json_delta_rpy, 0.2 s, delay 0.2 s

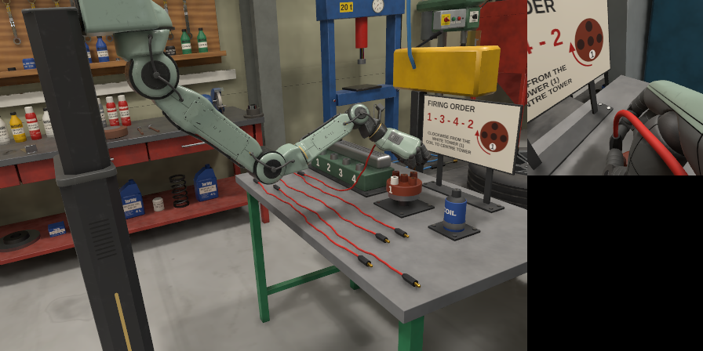R 862 -135 145, 57 11 -81, 20 -98 1, 4, tips 21 39 129, 24 70 132, 8 55 75, -14 52 67. Base. Camera -150 -1023 575, 42 85 -32, 88 -47 -8

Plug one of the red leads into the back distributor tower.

{"arm": {"position": {"x": -1.3, "y": -1.9, "z": -4.8}, "grip": 0.00}}
